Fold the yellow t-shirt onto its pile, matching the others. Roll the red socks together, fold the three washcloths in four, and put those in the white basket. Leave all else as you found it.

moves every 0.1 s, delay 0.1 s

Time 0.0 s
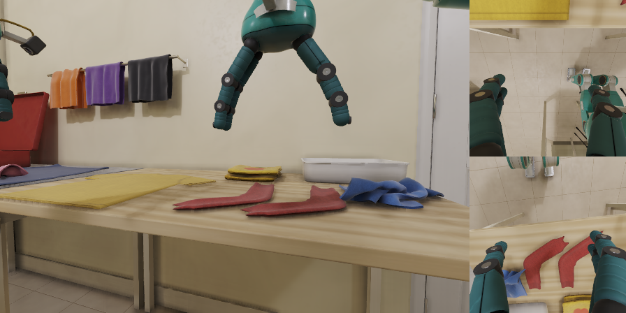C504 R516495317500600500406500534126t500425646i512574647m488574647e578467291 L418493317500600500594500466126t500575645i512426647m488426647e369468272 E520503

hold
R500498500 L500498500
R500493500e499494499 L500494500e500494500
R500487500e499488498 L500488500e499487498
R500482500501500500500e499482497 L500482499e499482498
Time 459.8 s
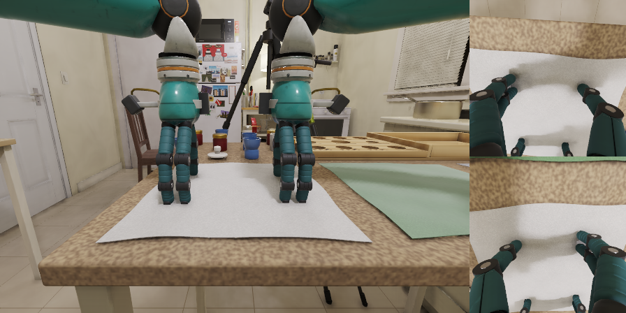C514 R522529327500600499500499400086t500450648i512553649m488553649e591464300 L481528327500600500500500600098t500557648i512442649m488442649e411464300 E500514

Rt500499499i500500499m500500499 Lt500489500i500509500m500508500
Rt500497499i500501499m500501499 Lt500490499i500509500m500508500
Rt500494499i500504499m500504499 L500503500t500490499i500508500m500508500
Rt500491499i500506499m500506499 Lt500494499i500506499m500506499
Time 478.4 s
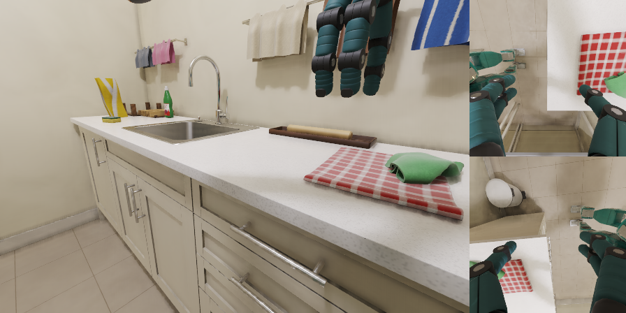C517 R586496254500600500428500430100t500441645i512558647m488558647e608464187 L536496305500600500572500570101t500560645i512442646m488442647e467456329 E546517

E469502
E436504
E405507
E387508
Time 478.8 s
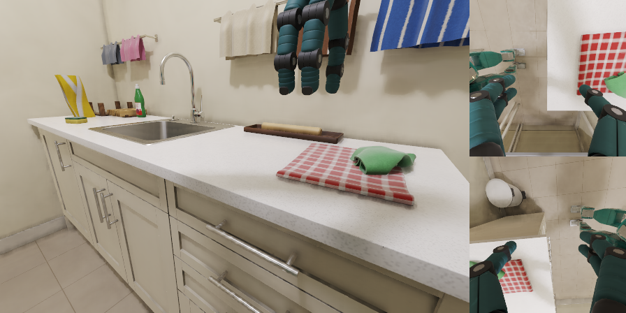C518 R578497265500600500436500423100t500441645i512558647m488558647e606466201 L522497311500600500564500577101t500560645i512442646m488442647e451457327 E536518

E386508
E404507
E437505
hold
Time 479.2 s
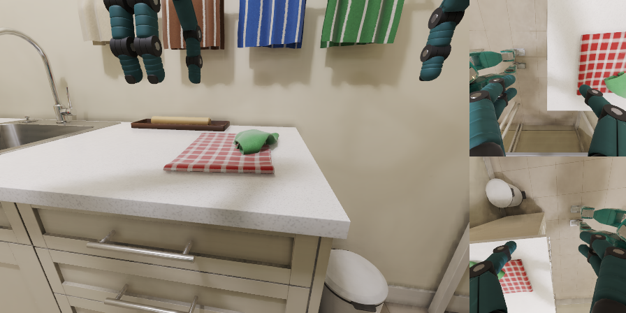C521 R554498298500600500479500402100t500441645i512558647m488558647e608466255 L483498313500600500521500598101t500560645i512442646m488442647e413458294 E510520

hold
hold
hold
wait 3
B507500501
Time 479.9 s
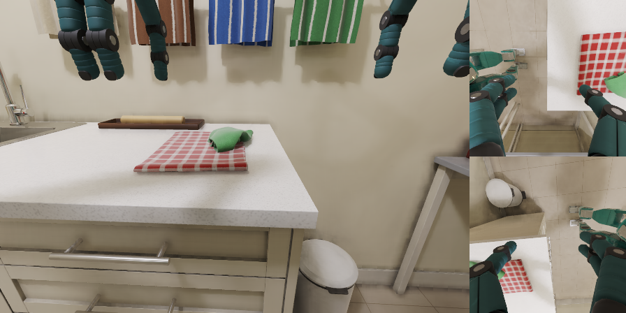C520 R545497303500600500489500401100t500441645i512558647m488558647e603466266 L472497311500600500510500599101t500560645i512442646m488442647e405457284 E506520

B520501503
B535502505
B547502506
B554502507
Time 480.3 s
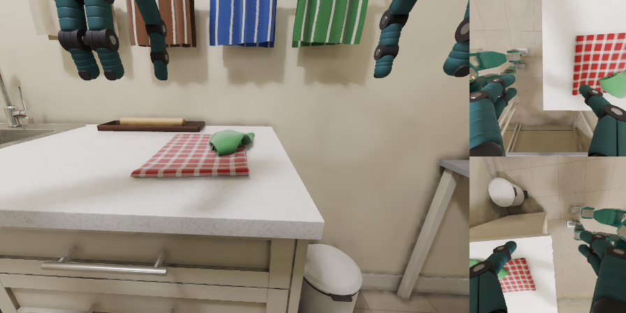C520 R544496307500600501490501401100t500441645i512558647m488558647e603465271 L472496314500600501510499599101t500560645i512442646m488442647e404456289 E506520

B553502507
B545502506
B532501504
B517500502
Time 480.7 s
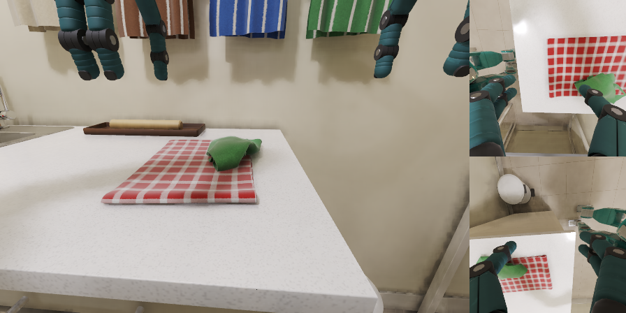C520 R541498304500600500490500400100t500441645i512558647m488558647e600467267 L469498311500600500509500600101t500560645i512442646m488442647e401458283 E506520

hold
hold
hold
hold
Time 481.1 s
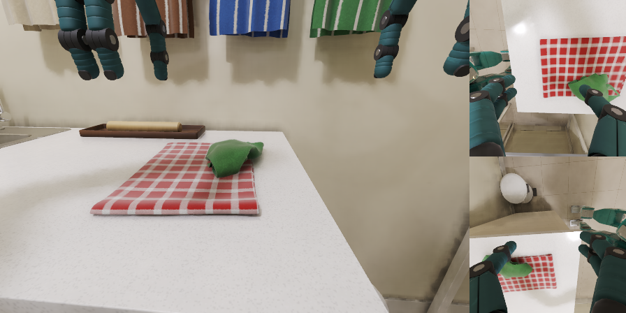C520 R544492307500600500491500400100t500441645i512558647m488558647e603461271 L472492313500600500509500600101t500560645i512442646m488442647e404452286 E506520

hold
hold
hold
hold
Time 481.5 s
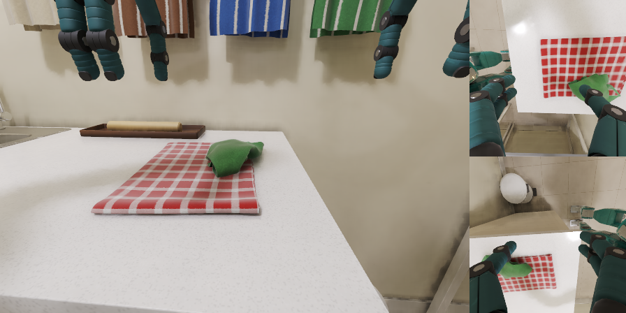C521 R546497304500600500489500401100t500441645i512558647m488558647e605465267 L474497312500600500510500599101t500560645i512442646m488442647e406457285 E506520

hold
hold
L502501503
L504503507501500500500e503495500
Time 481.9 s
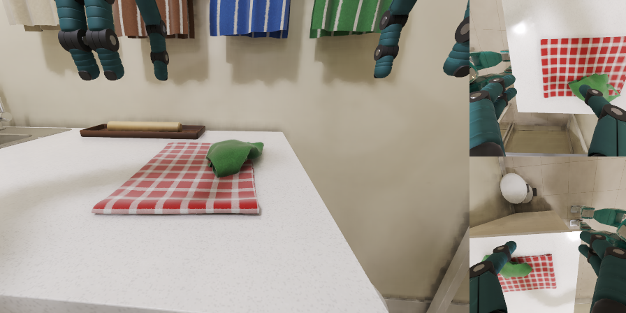C521 R546497304500600500489500401100t500441645i512558647m488558647e605466267 L474497312500600500510500599101t500560645i512442646m488442647e407457286 E506520

L506505512502500500500e506492501
L508506517503500500500e509496503
L510509520503500500500
L511508522503500499500
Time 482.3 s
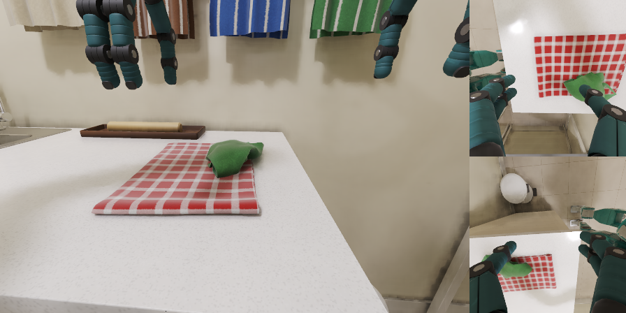C521 R546497304500600500489500401100t500441645i512558647m488558647e605466267 L476499317500600502510498599101t500560645i512442646m488442647e409455286 E506520

L511509522503500499500
L511509521503500500500
L511509521504500500500
L511508522504500500500
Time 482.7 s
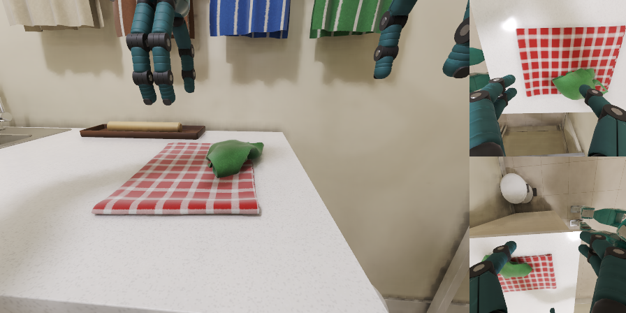C521 R546497304500600500489500401100t500441645i512558647m488558647e605466267 L481503326501600506510494599101t500560645i512442646m488442647e415457289 E506520

L511509522503500500500
L511509521503500499500
L510508521504500499500
L509508519504500500500
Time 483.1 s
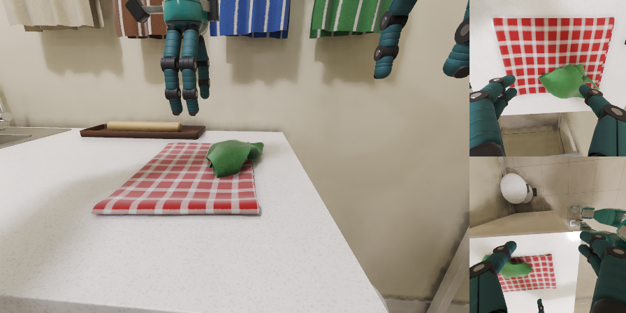C521 R546497304500600500489500401100t500441645i512558647m488558647e605466267 L486507336501599511510489599101t500560645i512442646m488442647e422460291 E506520

L507506514
L505503509
L502501504501500499500
hold
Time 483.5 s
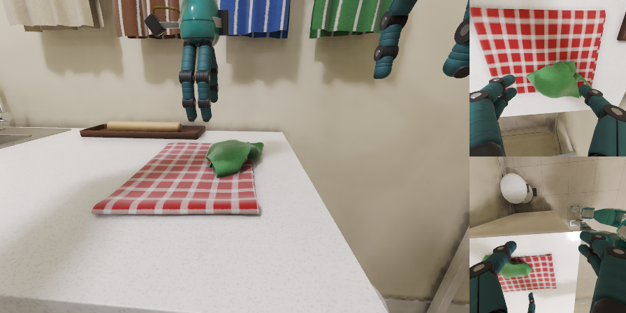C521 R546497304500600500489500401100t500441645i512558647m488558647e605466267 L490510343501599514510486598101t500560645i512442646m488442647e427461292 E506520

hold
hold
L500502501t500496500i500505500m500504500
L500504503500501500500t500488500i500513500m500512500
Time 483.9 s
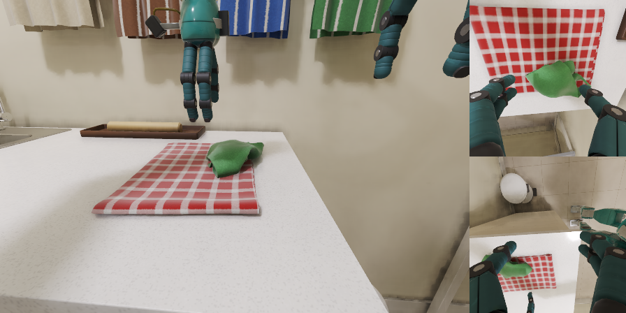C521 R546497304500600500489500401100t500441645i512558647m488558647e605466267 L490510343502599515510485598101t500560645i512442646m488442647e427461292 E506520

L500507505500503501500i500513500m500512500
L500509506500504501500t500491500i500513500m500512500
L501511507499505500500t500495500i500513500m500512500
L501511508499505500500t500496500i500512500m500512500
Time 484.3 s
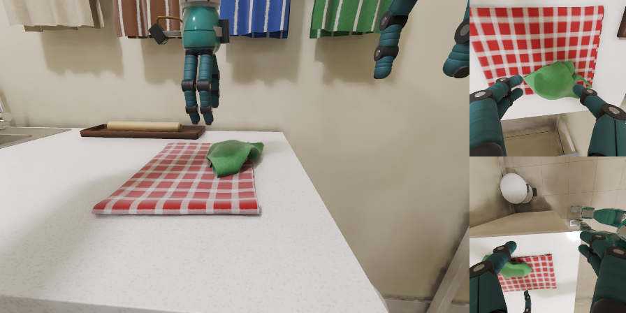C521 R546497304500600500489500401100t500441645i512558647m488558647e605466267 L490512345501599514514485598077t500549645i512454646m488453646e428462293 E506520

L500512508500505500500t500495500i500511500m500512500
L500511507500505500500t500492500i500505500m500505500
L500511507500505500500t500491500i500504500m500505500
L500511508500505500500t500496500i500501500m500501500
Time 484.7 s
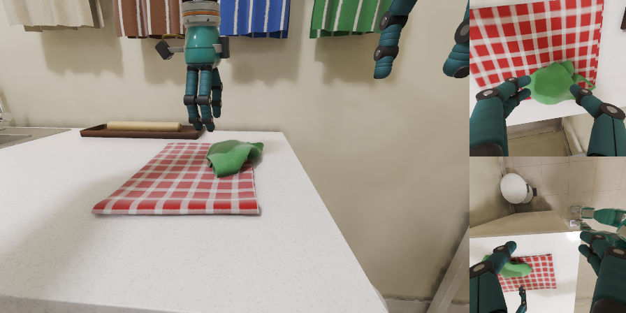C521 R546497304500600500489500401100t500441645i512558647m488558647e605466267 L490517348503599513522487597059t500543645i512467646m488466647e430465293 E506520

L500512508499505500500t500497500i500505500m500505500
L500512508499505500500t500497500i500501500m500502500
L500511507500504500500t500495500
L501510507500504501500t500495500
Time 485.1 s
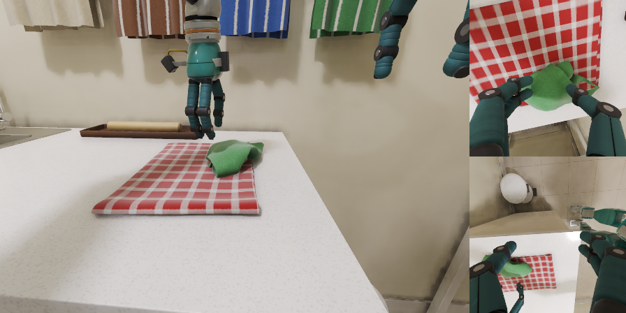C521 R546497304500600500489500401100t500441645i512558647m488558647e605466267 L490523351504599512529488595051t500537645i512470646m488469647e433468294 E506520

L501507505500503501500t500496499i500503499m500504499
L501504503500502500500t500491498i500508499m500508499
Lt500499500i500499500m500499500
Li500497501m500497501
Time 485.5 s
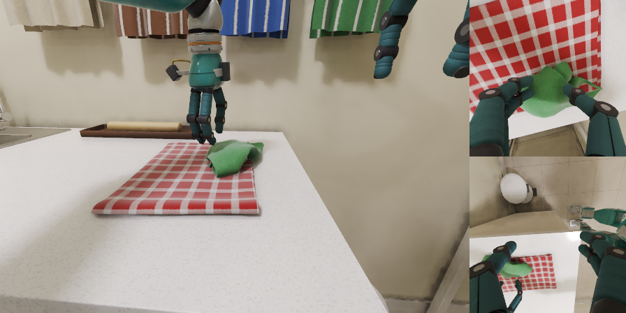C521 R546497304500600500489500401100t500441645i512558647m488558647e605466267 L490526354503599511534488593042t500531645i512472646m488472646e435470294 E506520

L500500500
Lm500498500
hold
L499502500
L499504500499500500500
